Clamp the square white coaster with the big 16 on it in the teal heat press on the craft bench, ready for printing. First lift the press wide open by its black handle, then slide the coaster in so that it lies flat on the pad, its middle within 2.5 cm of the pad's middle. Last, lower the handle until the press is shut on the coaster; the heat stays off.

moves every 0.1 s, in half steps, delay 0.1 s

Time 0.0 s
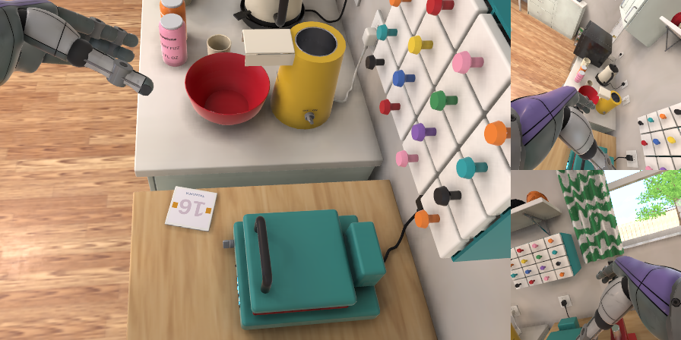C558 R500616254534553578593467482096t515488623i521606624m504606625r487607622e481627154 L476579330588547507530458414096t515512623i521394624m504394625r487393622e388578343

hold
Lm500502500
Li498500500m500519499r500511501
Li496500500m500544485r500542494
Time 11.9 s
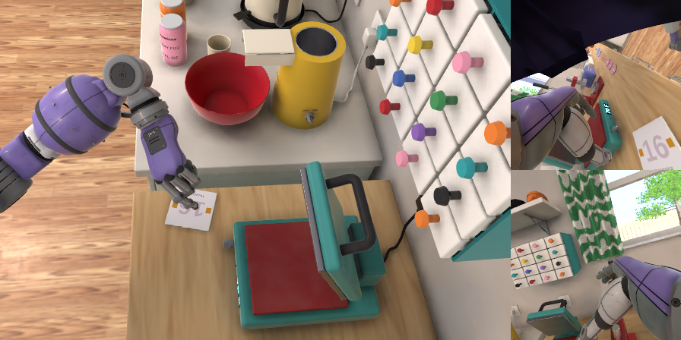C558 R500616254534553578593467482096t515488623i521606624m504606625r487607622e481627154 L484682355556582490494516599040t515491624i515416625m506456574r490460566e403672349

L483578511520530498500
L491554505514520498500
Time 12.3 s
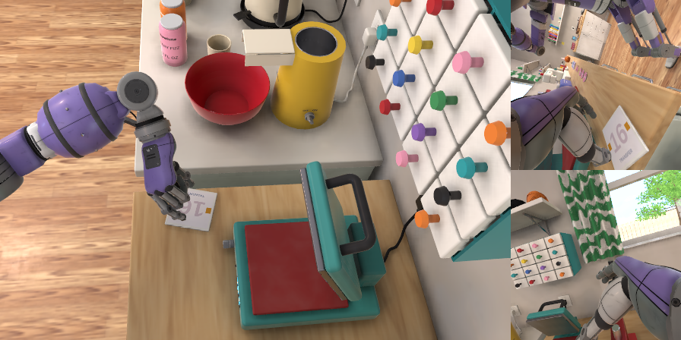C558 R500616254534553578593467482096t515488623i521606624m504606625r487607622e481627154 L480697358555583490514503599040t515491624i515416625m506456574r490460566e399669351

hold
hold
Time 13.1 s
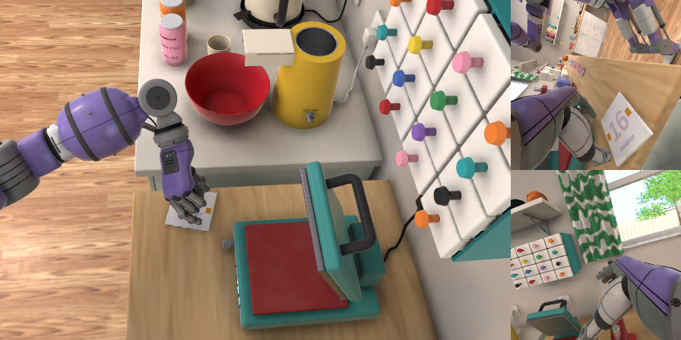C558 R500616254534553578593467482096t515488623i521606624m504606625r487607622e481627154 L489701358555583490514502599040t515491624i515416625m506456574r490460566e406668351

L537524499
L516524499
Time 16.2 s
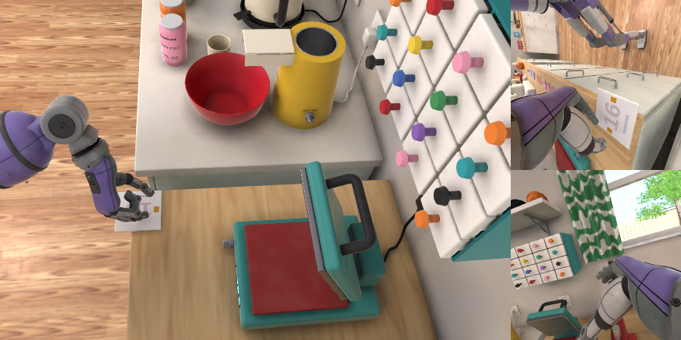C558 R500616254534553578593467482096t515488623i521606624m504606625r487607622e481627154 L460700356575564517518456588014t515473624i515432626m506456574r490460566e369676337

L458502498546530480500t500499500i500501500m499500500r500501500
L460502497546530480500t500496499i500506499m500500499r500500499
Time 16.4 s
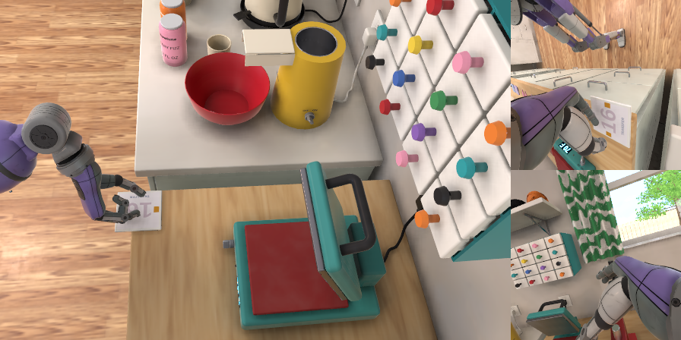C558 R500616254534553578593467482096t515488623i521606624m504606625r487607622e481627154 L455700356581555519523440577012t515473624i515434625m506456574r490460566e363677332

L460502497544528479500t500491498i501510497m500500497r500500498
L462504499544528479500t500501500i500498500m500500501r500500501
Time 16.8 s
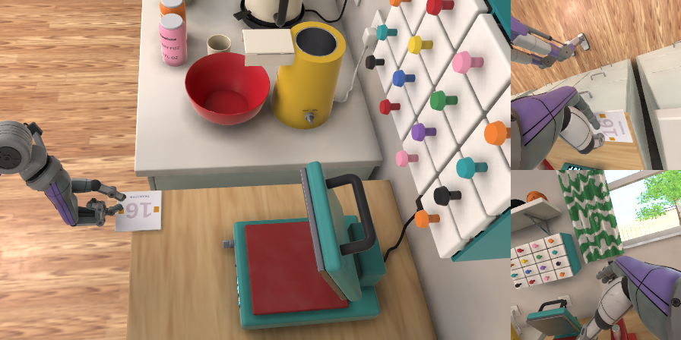C558 R500616254534553578593467482096t515488623i521606624m504606625r487607622e481627154 L447700356592536516525415546001t515465623i516443623m506457572r490460564e352679318

L471520500528518488500t500503501
L481536499515510494500
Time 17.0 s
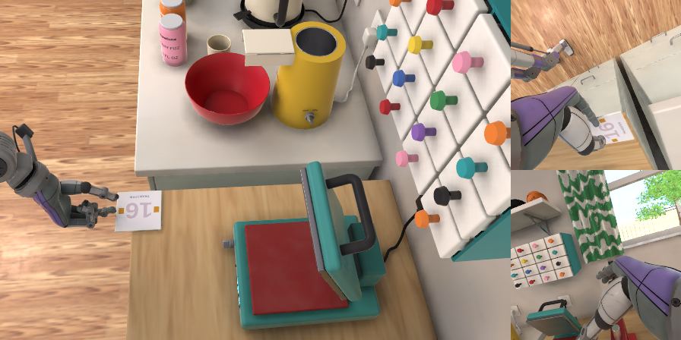C558 R500616254534553578593467482096t515488623i521606624m504606625r487607622e481627154 L443700355595528512523408530009t515471624i516436625m506456574r490460566e348679311

L491546498
L509534502
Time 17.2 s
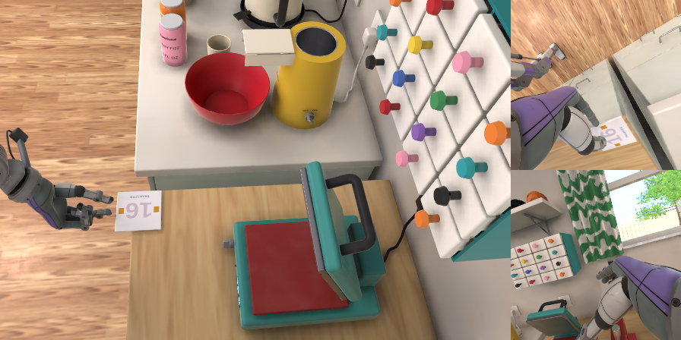C558 R500616254534553578593467482096t515488623i521606624m504606625r487607622e481627154 L441704355596525509522405523010t515471624i515435625m506456574r490460566e347679307

L523516501500500500500e521518506
L528504502
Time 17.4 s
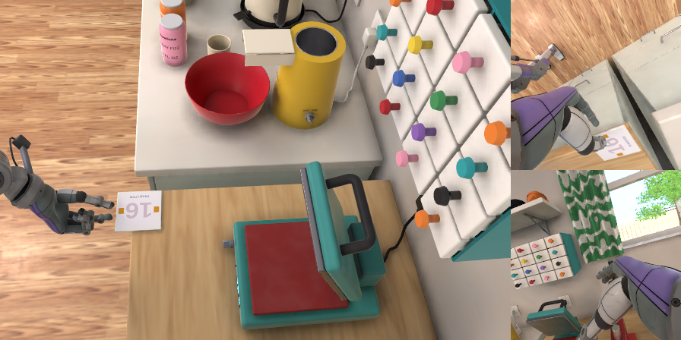C558 R500616254534553578593467482096t515488623i521606624m504606625r487607622e481627154 L442708355597524509522405523010t515471624i515435625m506456574r490460566e347681305

L524500503
L513500502
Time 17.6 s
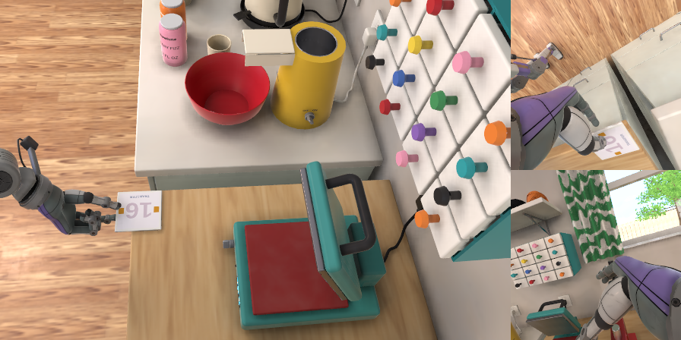C558 R500616254534553578593467482096t515488623i521606624m504606625r487607622e481627154 L445709356597524509522405523010t515471624i515435625m506456574r490460566e350683307

hold
hold
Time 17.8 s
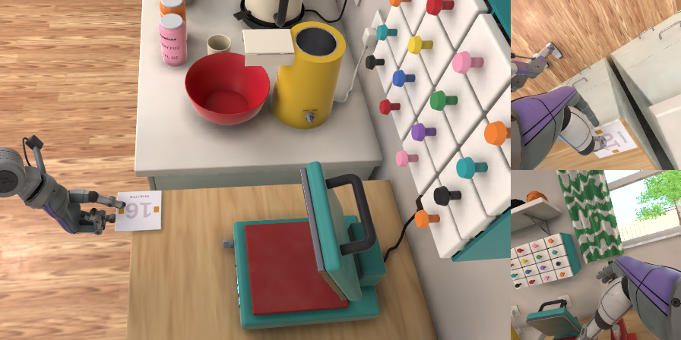C558 R500616254534553578593467482096t515488623i521606624m504606625r487607622e481627154 L446709356596525509522405523010t515471624i515435625m506456574r490460566e351683308

hold
L502500499t500495500i500504500
L504500501
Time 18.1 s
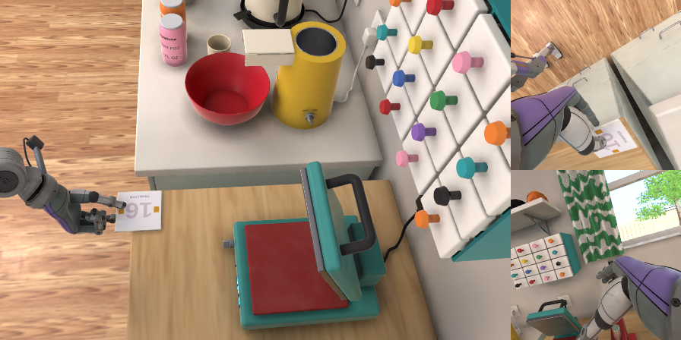C558 R500616254534553578593467482096t515488623i521606624m504606625r487607622e481627154 L446709356596525509522405523010t515471624i515435625m506456574r490460566e351683308

Lt500495500i500504500
Lt500496500i501504500
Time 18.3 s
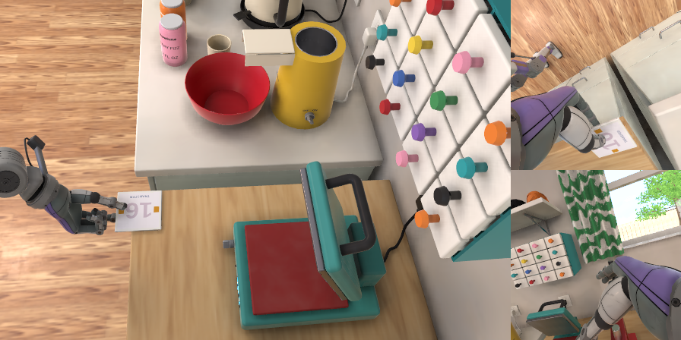C558 R500616254534553578593467482096t515488623i521606624m504606625r487607622e481627154 L447709356596525509522405523005t515467624i516438625m506457574r490460566e351683308

Lt500496500i501504500
Lt499496500i500504500
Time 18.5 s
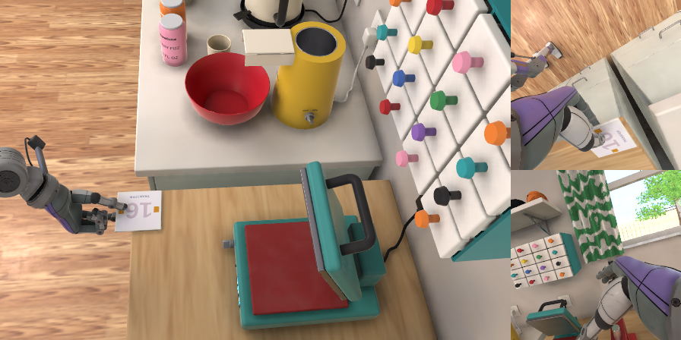C558 R500616254534553578593467482096t515488623i521606624m504606625r487607622e481627154 L447709356596525509522405523002t515465624i516440625m506457574r490460566e351683308

Lt500496500i500504500
Lt500496500i500505500
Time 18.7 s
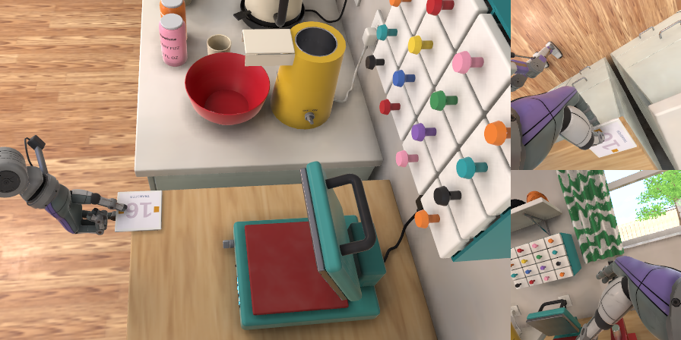C558 R500616254534553578593467482096t515488623i521606624m504606625r487607622e481627154 L447709356596525509522405523000t515463624i516443625m506457574r490460566e351683308

Lt500496500i500505500
L500498500t501494498i501507498
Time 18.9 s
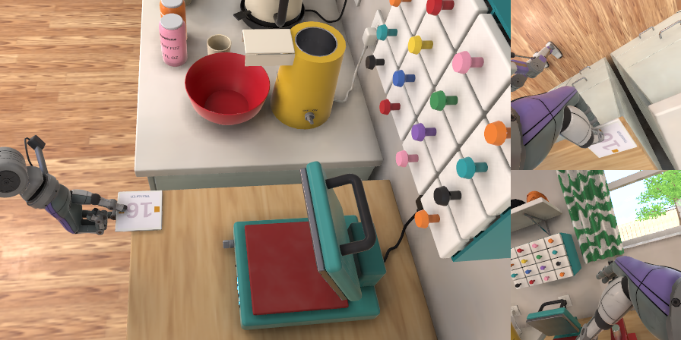C558 R500616254534553578593467482096t515488623i521606624m504606625r487607622e481627154 L447709356596525509522405523000t515462625i516444626m506457574r490460566e351683308

L500486500t502480491i504520490m500500497r500500498
L502472499t505467483i507531482r500500497
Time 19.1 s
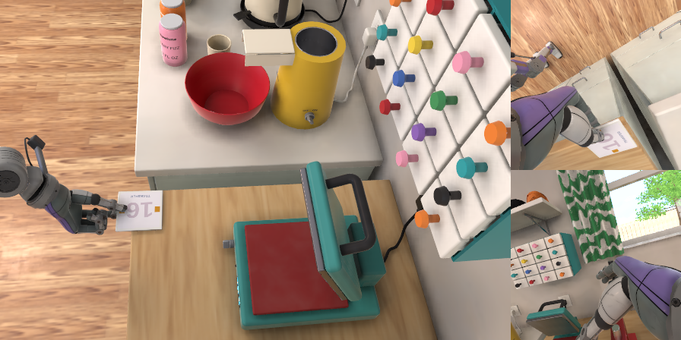C558 R500616254534553578593467482096t515488623i521606624m504606625r487607622e481627154 L447708356596525509522405523000t515461625i516445626m506457574r490460566e351683308

L509460495t505465480i507533479m500500497
L520454490t505465481i507533480m500500497r500500497
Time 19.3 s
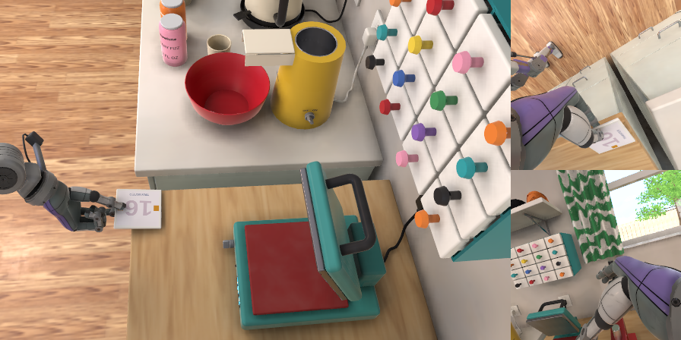C558 R500616254534553578593467482096t515488623i521606624m504606625r487607622e481627154 L447705356596525509522405523000t515460624i516447625m506456572r490460564e351682310

L546454478499500502500m500500497r500500497
L569456465499500504500m500500497
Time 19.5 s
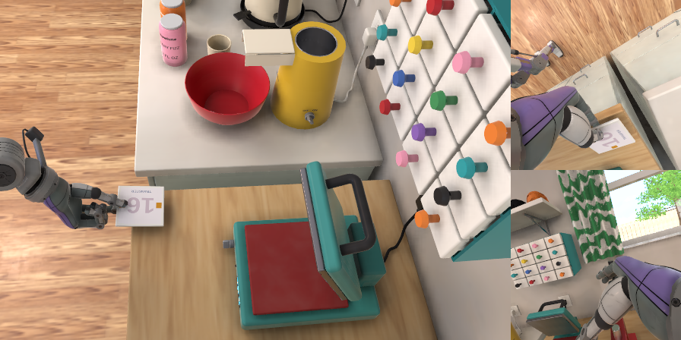C558 R500616254534553578593467482096t515488623i521606624m504606625r487607622e481627154 L450699354596525510522405523000t515459624i517446625m506456570r490460562e351682312

L585458456500500506500m500500497r500500497
L588460453500500506500
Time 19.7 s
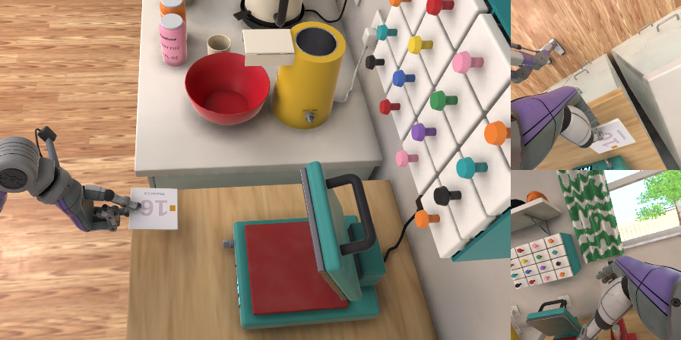C558 R500616254534553578593467482096t515488623i521606624m504606625r487607622e481627154 L459695350596527510524406523000t515459624i517447625m506456568r490460560e356682318

L585462456500500506500t506466481m500500497r500499497
L575464459498500507500
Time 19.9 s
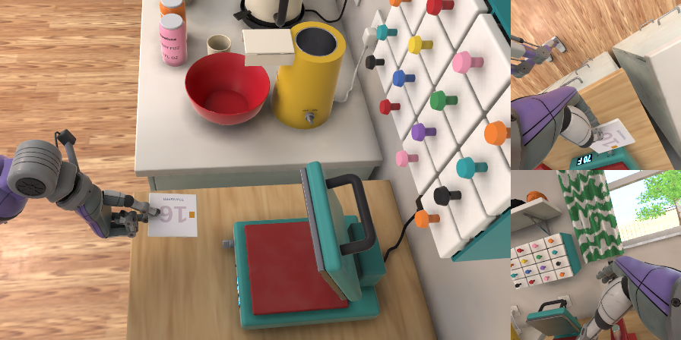C558 R500616254534553578593467482096t515488623i521606624m504606625r487607622e481627154 L469691345595530510527406523000t515459624i517447625m506456567r490460559e364682327

L556474471m500500497r500499498
L534484482
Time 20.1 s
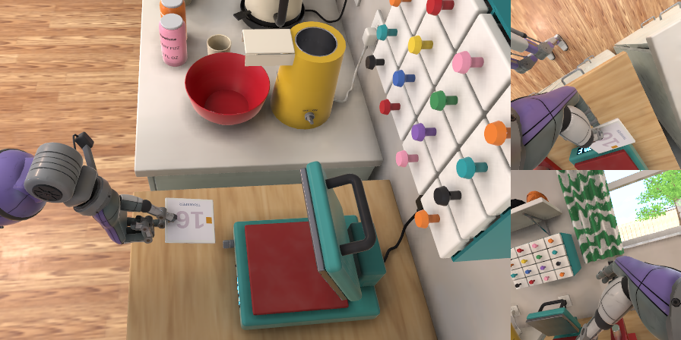C558 R500616254534553578593467482096t515488623i521606624m504606625r487607622e481627154 L476687341594532510529407524000t515459624i517446625m506456565r490459557e372680335

L514494492
L505496496500500500500m500499499r500498499
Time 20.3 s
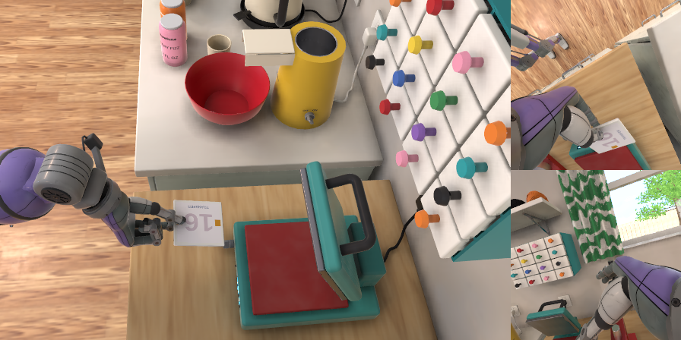C558 R500616254534553578593467482096t515488623i521606624m504606625r487607622e481627154 L479686340594532510529407524000t515459624i517446625m507456564r490459557e377679338

hold
hold
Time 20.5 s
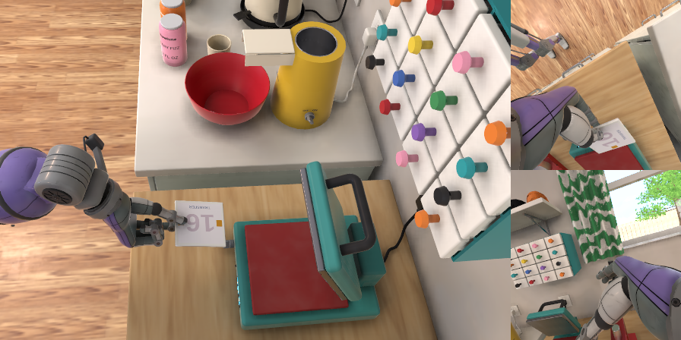C558 R500616254534553578593467482096t515488623i521606624m504606625r487607622e481627154 L479686339594532510529407524000t515459624i517446625m507456563r490457556e378679339

L512500497501502502500
L528498490499502504500
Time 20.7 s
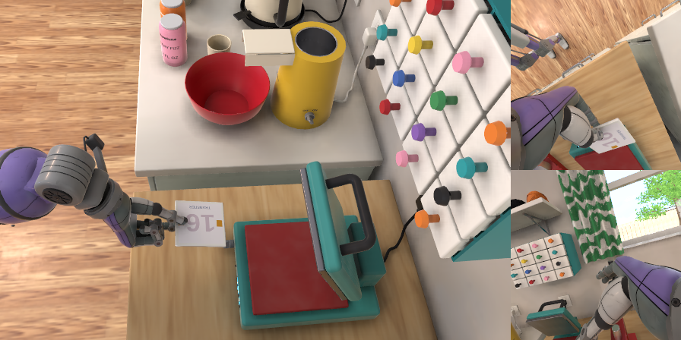C558 R500616254534553578593467482096t515488623i521606624m504606625r487607622e481627154 L480686339594533510530407524000t515459624i517446625m507455563r490457556e378679339

L554494480498500507500e567484535
L575494472498500509500e592474542
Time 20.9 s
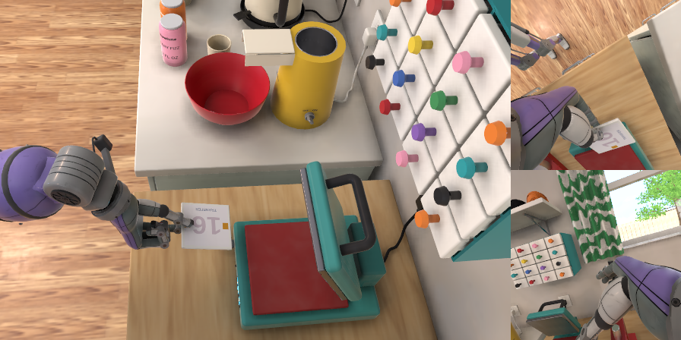C558 R500616254534553578593467482096t515488623i521606624m504606625r487607622e481627154 L484685338593535509532408524000t515459624i517446625m507455563r490457556e382678341

L587492470499500511500e607464539
L591492469499500511500e616468526
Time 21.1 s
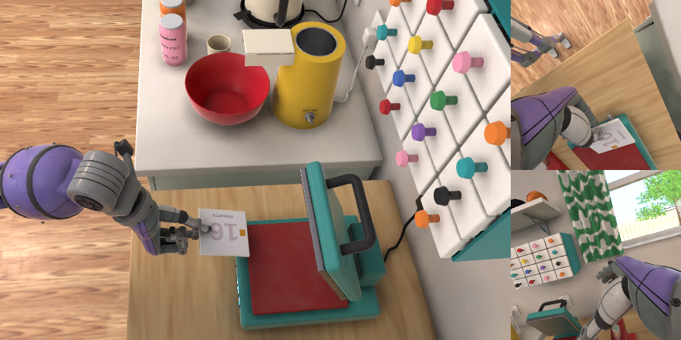C558 R500616254534553578593467482096t515488623i521606624m504606625r487607622e481627154 L493685335592538509535410525000t515459624i517446625m507455563r490457556e391675346

L590492467499500511500e620482504
L592492467500500513500e624496482
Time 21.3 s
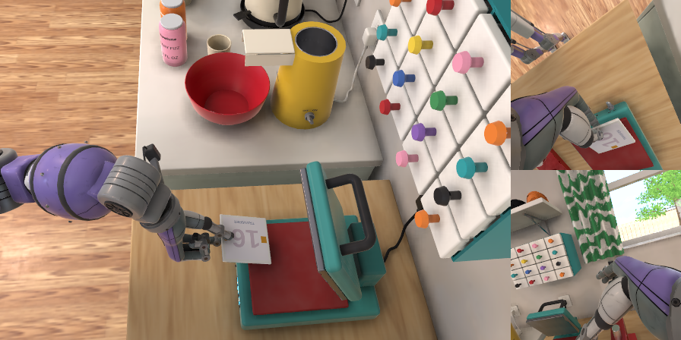C558 R500616254534553578593467482096t515488623i521606624m504606625r487607622e481627154 L503684332590542509539411525000t515459624i517446625m507455563r490457556e404671349

L588492468499500511500
L581496470497502511500
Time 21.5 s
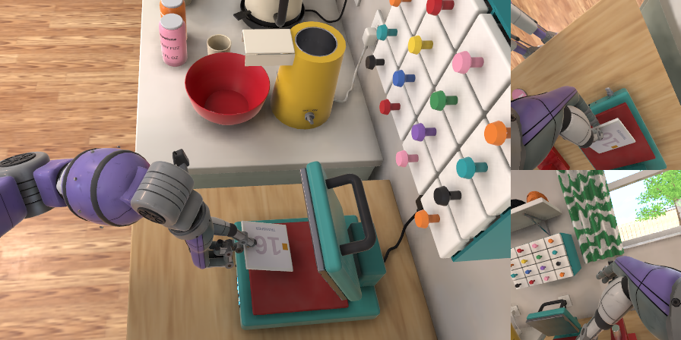C558 R500616254534553578593467482096t515488623i521606624m504606625r487607622e481627154 L513683328588546510543413525000t515459624i517446625m507455563r490457556e417671348

L554506480498502513500
L531516487500500513500
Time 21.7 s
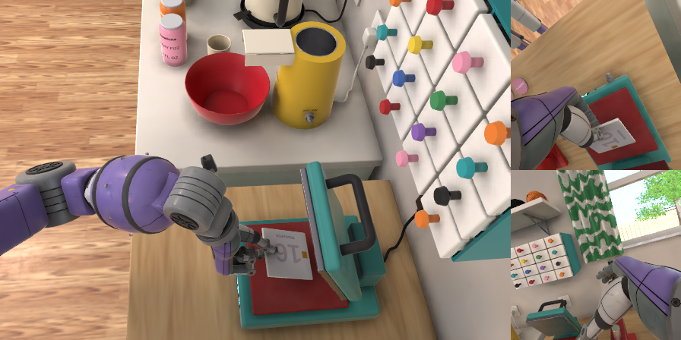C558 R500616254534553578593467482096t515488623i521606624m504606625r487607622e481627154 L521684325586550508547416526000t515459624i517446625m507455563r490457556e428670344

L515524494500500513500
L508528500499500511500
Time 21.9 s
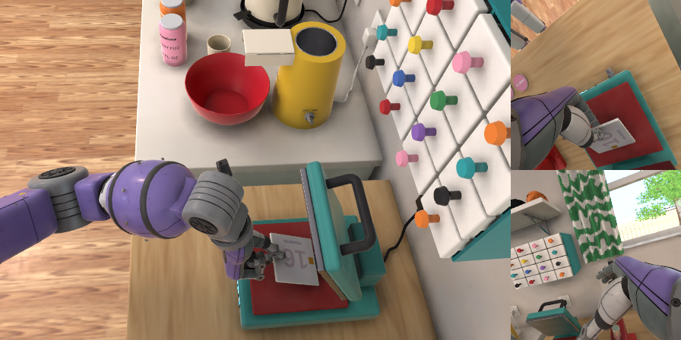C558 R500616254534553578593467482096t515488623i521606624m504606625r487607622e481627154 L523686324583555509551418526000t515459624i517446625m507455563r490457556e434670341

L504526501499500511500
L502522499499500511500
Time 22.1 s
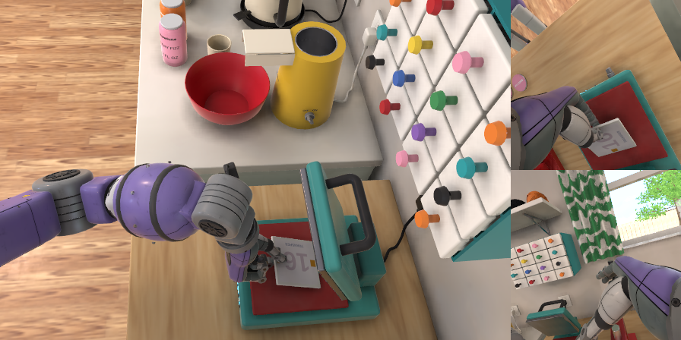C558 R500616254534553578593467482096t515488623i521606624m504606625r487607622e481627154 L524689324581558508555420526000t514459623i517446625m507455563r490457556e436670340

L502514499
Lt507468482
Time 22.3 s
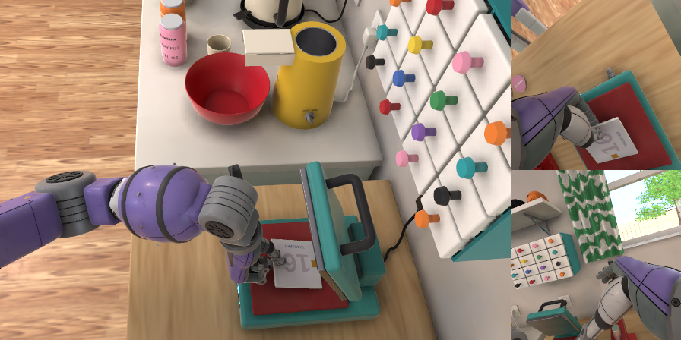C558 R500616254534553578593467482096t515488623i521606624m504606625r487607622e481627154 L524691324579561508557423526000t514458623i517445625m507455563r490457556e437670339

hold
hold
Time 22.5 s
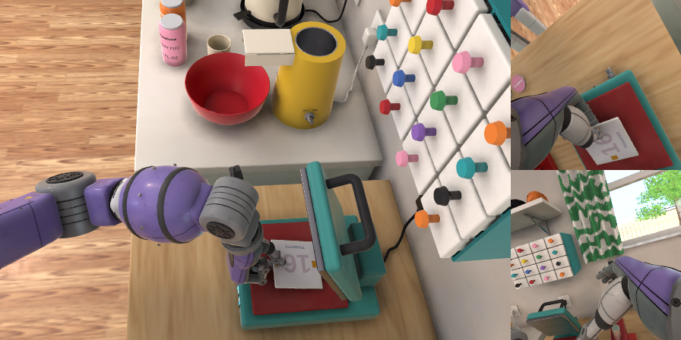C558 R500616254534553578593467482096t515488623i521606624m504606625r487607622e481627154 L524691324579561508557422526000t514458623i517445625m507455563r490457556e437670339

L500500500t506475488i505527486
L500498500t502491497i502510496
Lt500501500i500499500
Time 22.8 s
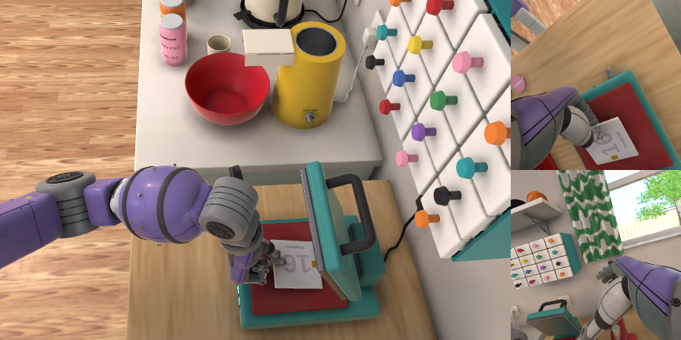C558 R500616254534553578593467482096t515488623i521606624m504606625r487607622e481627154 L524691324579561508557422526000t514458623i517445626m507455563r490457556e437670339

Li500499500
Lt500502500i499499500
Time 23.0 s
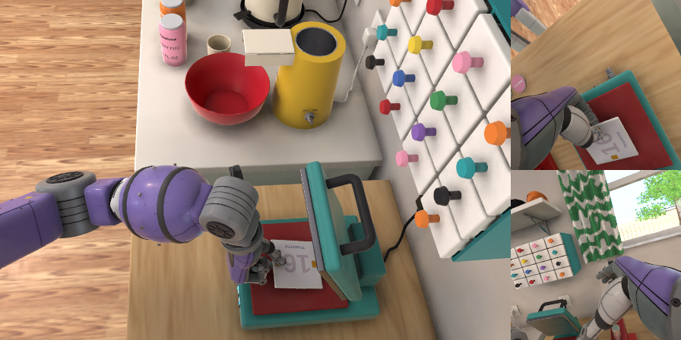C558 R500616254534553578593467482096t515488623i521606624m504606625r487607622e481627154 L524691324579561508557422526000t514459623i517442626m507455563r490457556e437670339

Lt500502500i500499499
Lt500507500i499496499m500500502r500501502
Lt501508501i499495499m500500504r500501505
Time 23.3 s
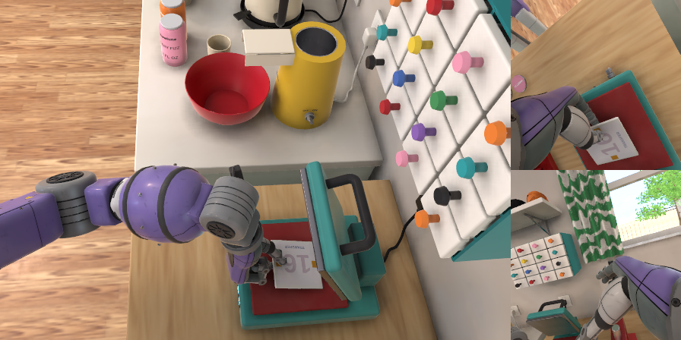C558 R500616254534553578593467482096t515488623i521606624m504606625r487607622e481627154 L524691324579561508558423526000t514461623i516441626m507455563r490457556e437670339

L489498499m500501504r500501505
L477498499i500499500m500501507r500501505
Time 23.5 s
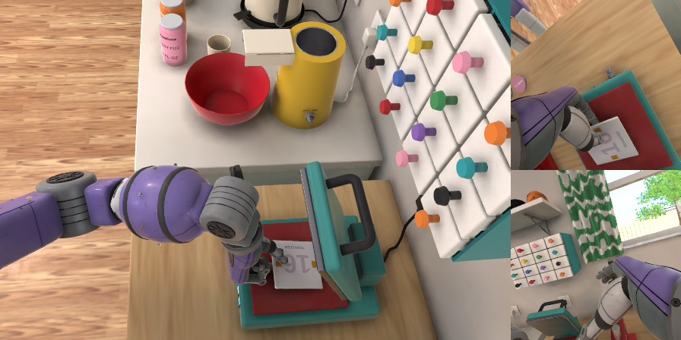C558 R500616254534553578593467482096t515488623i521606624m504606625r487607622e481627154 L524691324579561508558423526003t514465623i516439625m507455565r490458558e437670339

L468498497m500500504r500501505
L466494498i500501500m500499504r500501504e475494520
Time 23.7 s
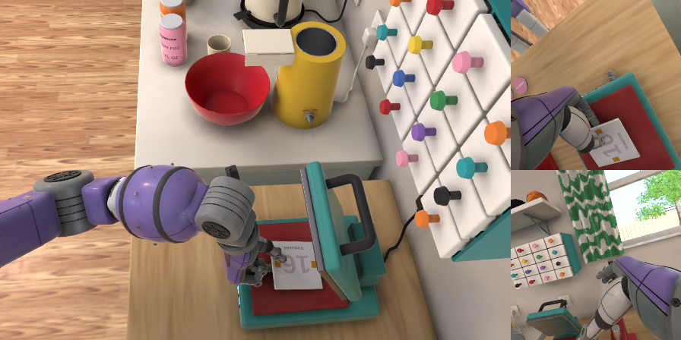C558 R500616254534553578593467482096t515488623i521606624m504606625r487607622e481627154 L521691324579561508558423526007t515468624i516437625m507456568r490458561e435670340

L468474497m500500502r500501503e481476527
L472456498m500500502r500501502e488462531
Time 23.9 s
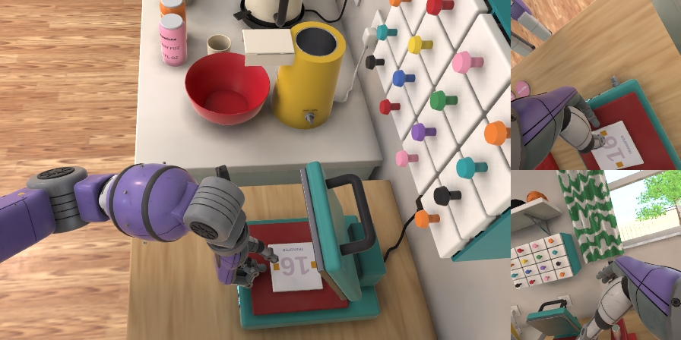C558 R500616254534553578593467482096t515488623i521606624m504606625r487607622e481627154 L518690324579561508557422526007t515469624i516437625m507456571r490459564e432670342

L479454498m500500502e496458528
L487466498e498464521
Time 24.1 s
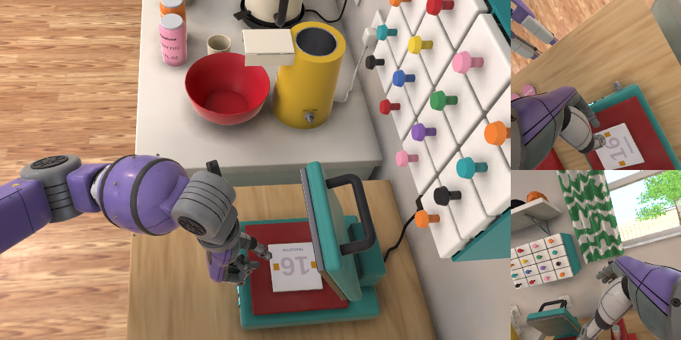C558 R500616254534553578593467482096t515488623i521606624m504606625r487607622e481627154 L515686323579561508557422526007t515469624i516437625m507456572r490460565e431666346

L494482500m499500502e500478513
hold
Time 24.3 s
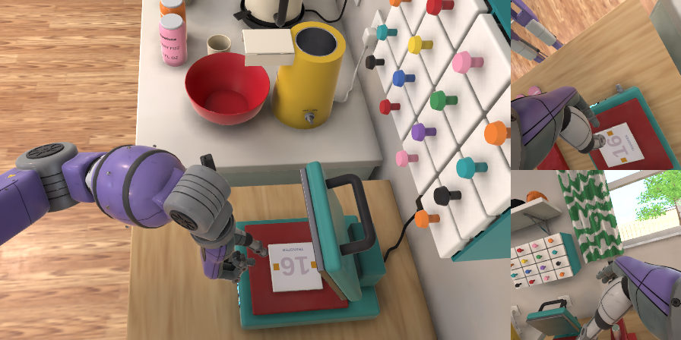C558 R500616254534553578593467482096t515488623i521606624m504606625r487607622e481627154 L513682323579561508557422526007t515469624i516437625m507456573r490460566e430662348

L500500500m500501501
hold
